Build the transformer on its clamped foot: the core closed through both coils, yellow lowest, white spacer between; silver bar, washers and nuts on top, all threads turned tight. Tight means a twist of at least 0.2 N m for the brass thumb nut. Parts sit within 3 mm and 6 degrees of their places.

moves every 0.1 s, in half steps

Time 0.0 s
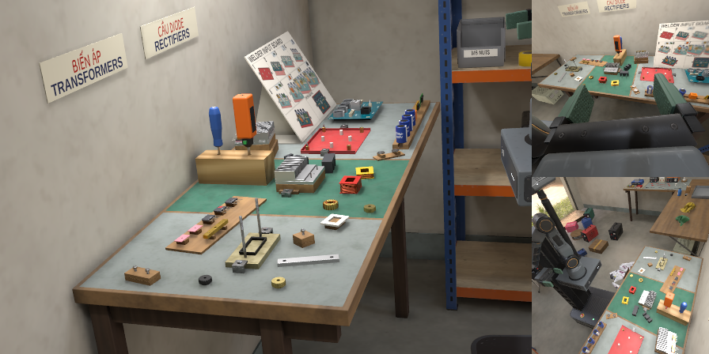C519 R640577701400507506505492600094e653514650

hold
B502500504
B509500516
B518501533
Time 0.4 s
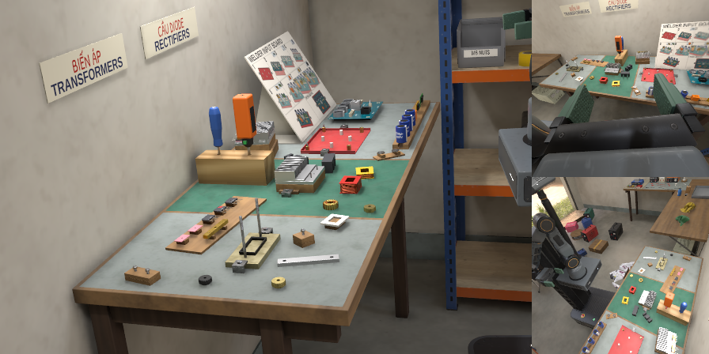C519 R638577701400507504504492600094e652514651

B526501549
B532502560
R498500498 B536502567
B539503573
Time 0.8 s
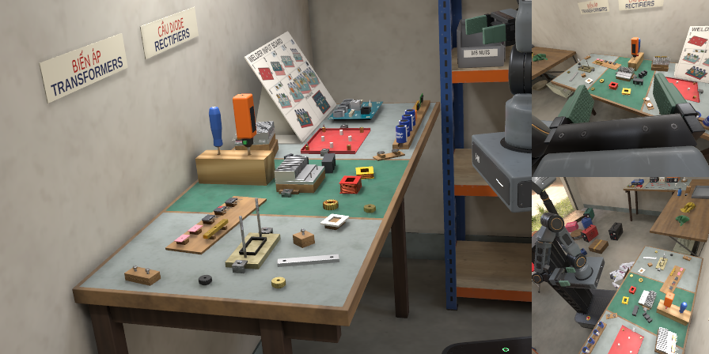C519 R613577695401507485485492598094e638514649

B540503572
B538503569
B534502560
B528502550
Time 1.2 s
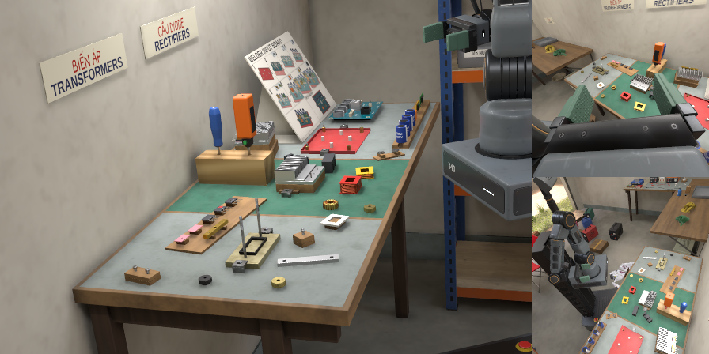C519 R588577685406507466466492594094e622514645

B521501536
R502500502 B512501522
hold
hold
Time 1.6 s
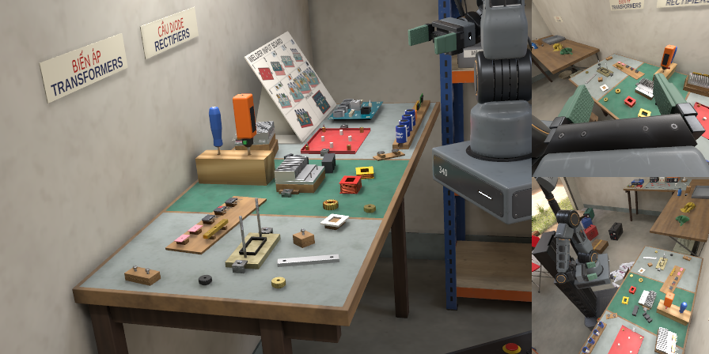C519 R582577682408507461460492591094e616514642

hold
hold
R487518506505492491500 B500500500
R475536511511482480460
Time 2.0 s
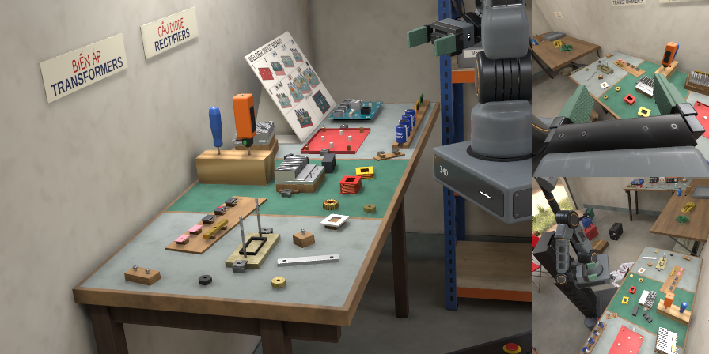C519 R581580682410512458457491590094e617514643

R462556519520470471460
R455570524526462466460
R450578531531458463500
R446580534538458465500
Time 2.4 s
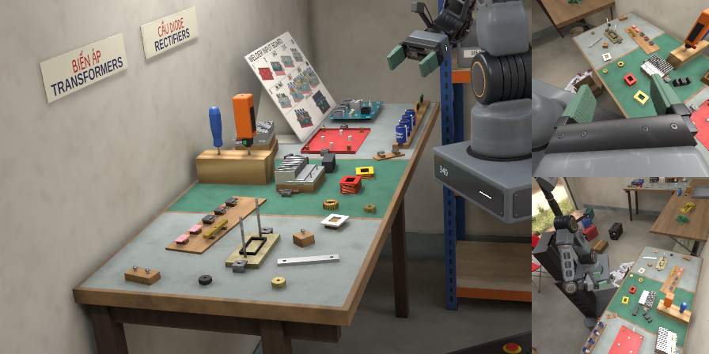C519 R571594688431541441432490572081e614516655

R446580536540456470460
R445578538543454474467
R443576540543454478500
R441574540546454482500
